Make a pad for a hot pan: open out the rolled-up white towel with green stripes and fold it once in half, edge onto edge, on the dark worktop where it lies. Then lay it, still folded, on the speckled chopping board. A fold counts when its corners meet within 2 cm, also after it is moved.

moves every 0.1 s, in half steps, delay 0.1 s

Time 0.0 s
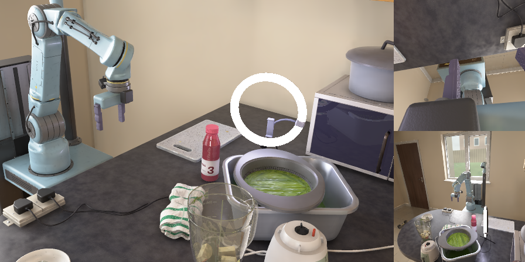C523 R445610528500600499439500421072e383546579

hold
R500496500
R500482500e500482500
R500466500e500464500
R500454500e500456500
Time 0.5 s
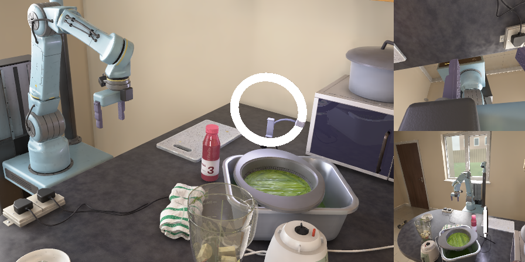C523 R445607528500600499439500421072e383545579

R500446500e500458502
R500452500e500460500
R500460500e500460500
R500462500e500460500
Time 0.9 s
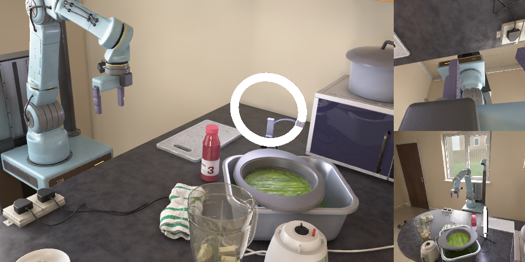C523 R445596528500600499439500421072e383536580

R500460500e500460500
R500466500e500460500
R500478500e502464498
hold
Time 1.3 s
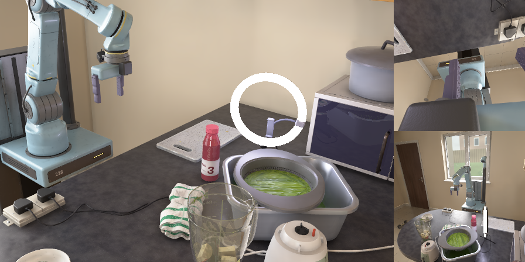C523 R445589528500600499439500421072e383527580

hold
hold
hold
hold
R511512494500486500478
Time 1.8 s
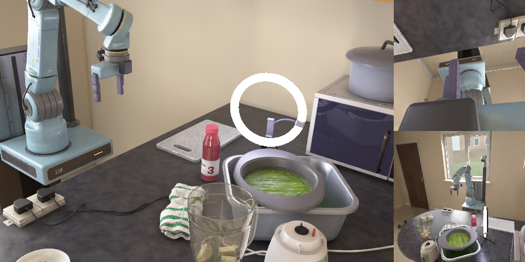C523 R445588528500600500439500421072e383525579

R523526488500472500500
R530534484500466500500
R530534484500464500500
R530534484500462500500
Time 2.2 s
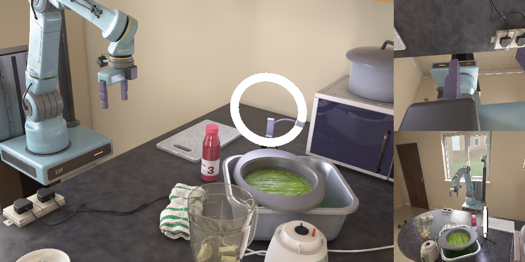C523 R449593526500600500453500412072e387526576

R530534484500462500500
R530534484500462498500
R530534484500464498500
R530534482500464500500
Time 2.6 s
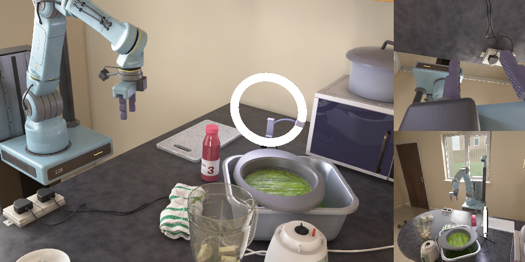C523 R456600522500600500480500402050e393529570

R532534484500462500500
R530534484500462500500
R530534484498462500500
R530534484500464500500
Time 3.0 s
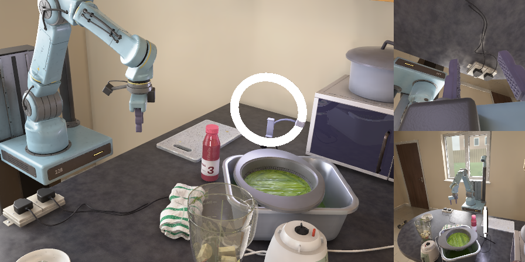C523 R462608518500600500508500400050e399534563

R530536484500464498500
R532534484500464498500
R530534484500462500500
R530534484500462500500
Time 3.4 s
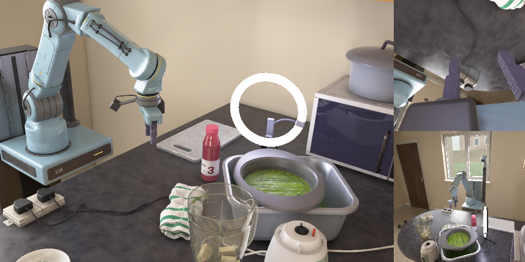C523 R469615515500600500535500407050e404539557

R530534484500464500500
R530534484500464500500
R532534484500462498500
R532536484500462498500
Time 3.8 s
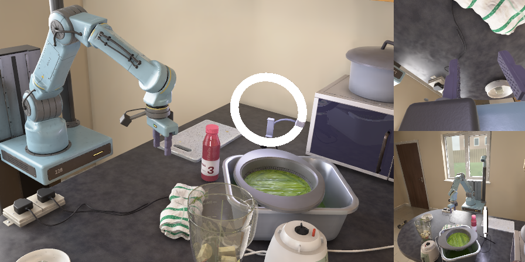C523 R475623511500600500560500420050e410545551

R530534484498464500500
R530534484500464500500
R530534484500462500500
R530536484500462500500
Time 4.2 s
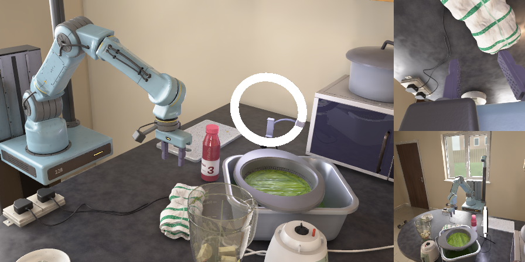C523 R482630507500600500580500440050e415552545

R530536484500462500500
R532534484500462498500
R530532484500464498500
R527532485500466500500
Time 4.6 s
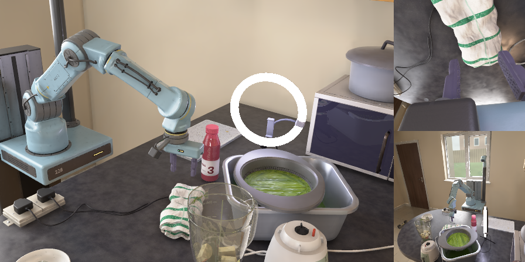C523 R488638504500600500594500466050e420561540

R525528487500472500500
R514516493500484500500
hold
hold
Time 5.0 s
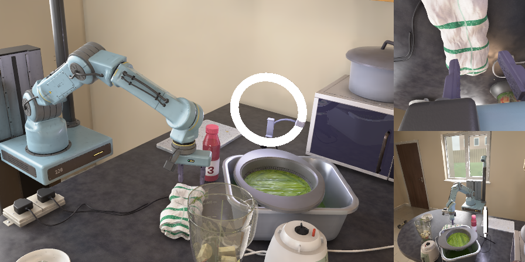C523 R493644501499600500599501485050e425568536

hold
R502524500
R502548500
R502562500
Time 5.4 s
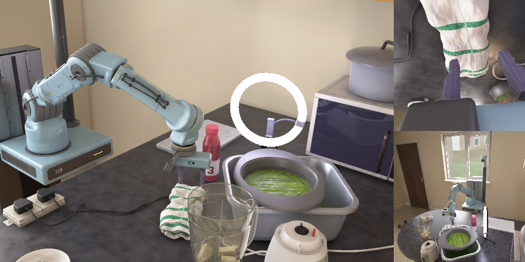C523 R493647501500600500599500485050e425569536

R500558500
R500550500
R500546500
R500542500
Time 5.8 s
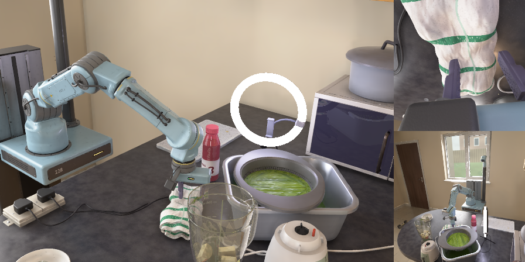C523 R493659501499600500599501485050e427574534

R502540500498498498488
R508524500
R515508499500500500476
R519500498
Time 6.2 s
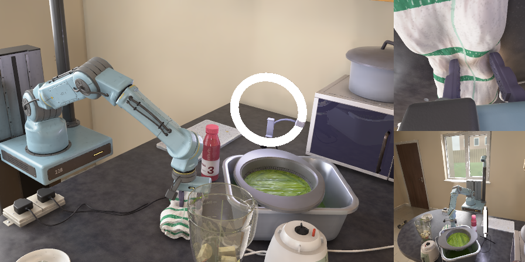C523 R495665501500600500599500486034e428578533

R519500498500500500485
R519500498
R519502498500500500481
R519502498
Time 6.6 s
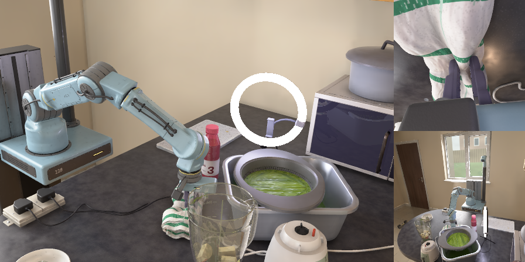C523 R499665500500600500599500486012e431581533

R519500498
R513500498
hold
hold
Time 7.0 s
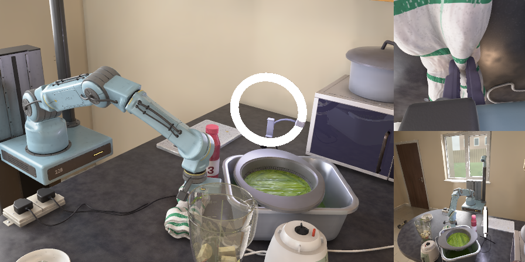C523 R502665500500600500599500486008e434585534

hold
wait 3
R496478499
R492450500
R487426502
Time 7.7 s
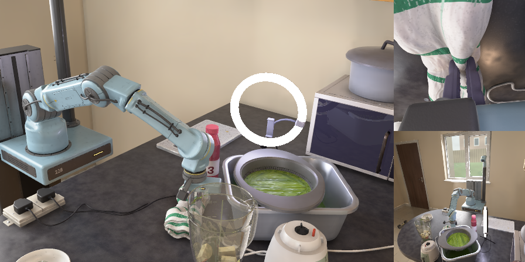C523 R501664500500600500599500486008e433584534

R483418503
R480430508500502500500
R479450514500508500500
R480470516502520502500
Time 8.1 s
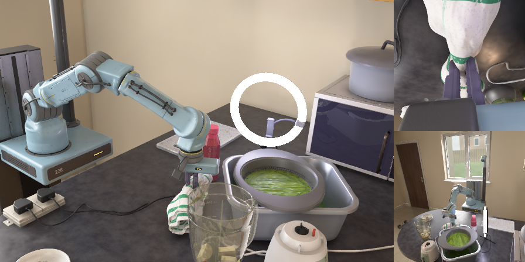C523 R498648501500600500599500485008e429573536

R481480514502532502500
R480488516500538500500
R478490518500538500500
R478494520500538500500
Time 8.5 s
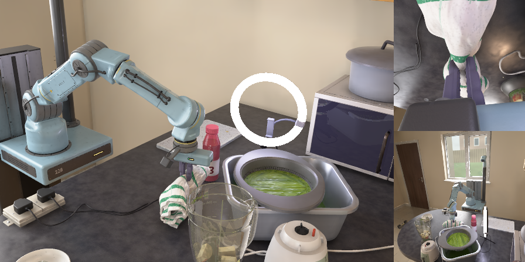C523 R494643504500600500594500465008e425566539

R477496522500538500500
R475496523500538500500
R475496523500538502500
R473496521500538502500
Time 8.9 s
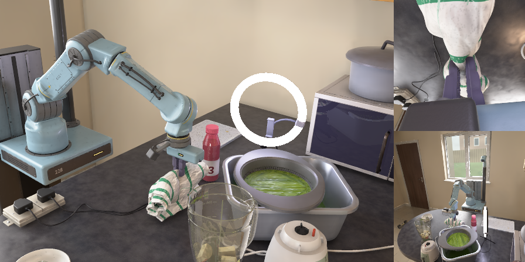C523 R489642509500600500580500440008e422559543

R475498522500538500500
R473498521500538500500
R475498522500538500500
R475498522500538500500
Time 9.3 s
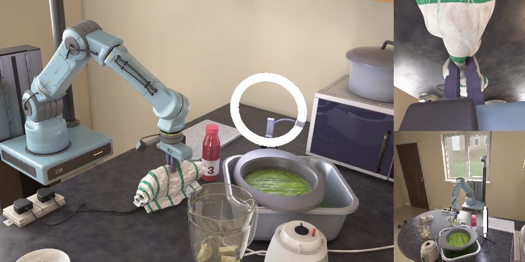C523 R483641514500600500560500420008e419553548

R475498522500538502500
R473500523500538502500
R471502523500538500500
R471502523500538500500
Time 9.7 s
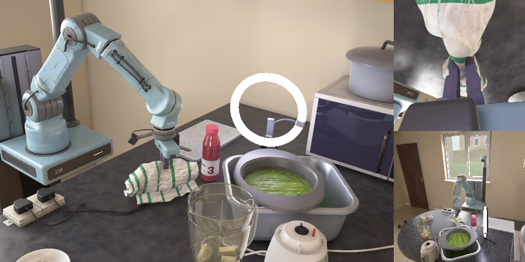C523 R478641519500600500535500407008e417548552

R471504523500538500500
R471506523500538500500
R469506524500538502500
R471504523500538502500
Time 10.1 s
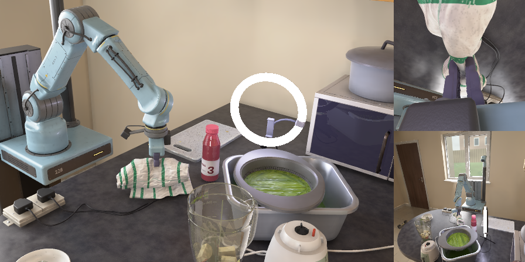C523 R471642524500600500508500400008e414544557

R471506523500538500500
R471506523500538500500
R469506522500538500500
R471504523500538500500
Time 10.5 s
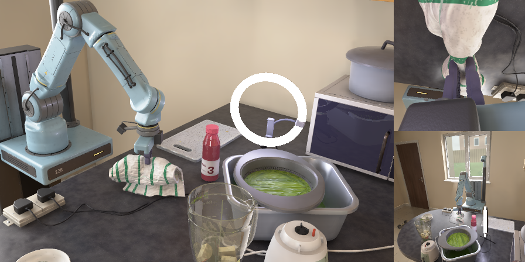C523 R465644529500600500480500402008e412541562

R469506522500538500500
R471506523500538502500
R475508522500536502500
R482512521493530505500
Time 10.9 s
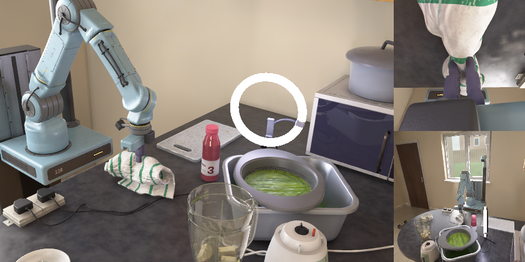C523 R459645534500600500453500412008e410538567

R488518518486520509500
R498524518476510516500
R507528518471504521500
R514530521471502521500
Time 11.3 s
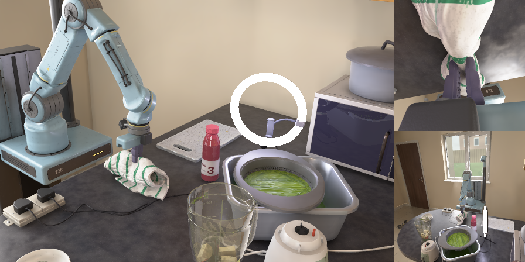C523 R456649538493599491440488421008e414538574

R520530524474500519500
R523530529476500518500
R524532533476500518500
R523532535476500516500
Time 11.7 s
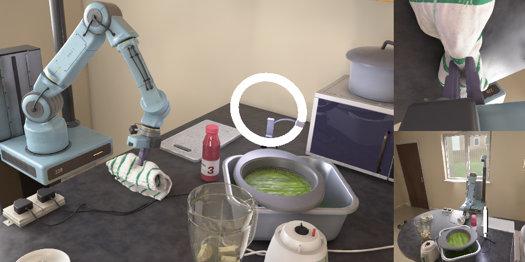C523 R460655543479594472443465425008e427545587

R525532536478500516500e550546555
R524528533479500514500
R521526529481500513510
R516520524488500508506
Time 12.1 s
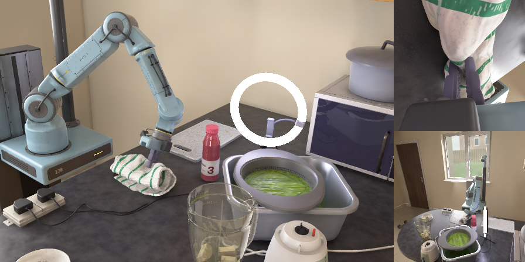C523 R466662551468585458448448432008e438554598

R513516517497500504515
R509514514
R511510517502500500522
R513488517507500493500
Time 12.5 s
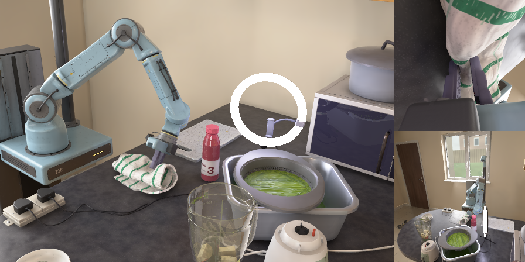C523 R469665555465582454450443435014e443560603

R513462517515500487500
R511444517524500484500
R509438514528500481500
R495446497529500479500
